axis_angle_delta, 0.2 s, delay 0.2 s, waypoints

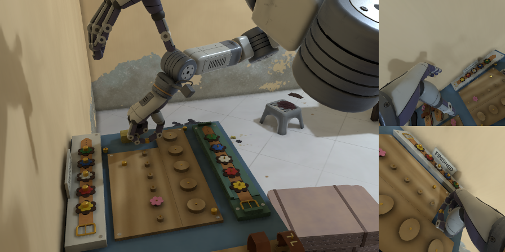R 605 -223 16, 0 0 -100, 96 27 0, 2, tips 18 34 106, 18 57 108, 6 44 64, -10 41 58, -22 41 52. L 612 28 355, 0 0 -100, -100 0 0, 96, tips 15 12 123, 21 -106 124, 4 -106 125, -13 -107 122, -28 -104 102. Base. Camera 608 659 546, -12 -87 -48, -99 14 -1

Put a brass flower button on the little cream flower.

right position: -8.6 4.7 0.6; rotation: 0.00 0.02 1.00 18.5; gripper: 0.0; thumb: 0.0 0.2 -0.2; index: 0.1 -0.4 -0.1; middle: 0.0 0.0 0.0; ring: 0.0 0.0 0.0; little: 0.0 -0.1 0.0
left position: 0.0 0.0 0.0
base: -0.1 0.0 0.0
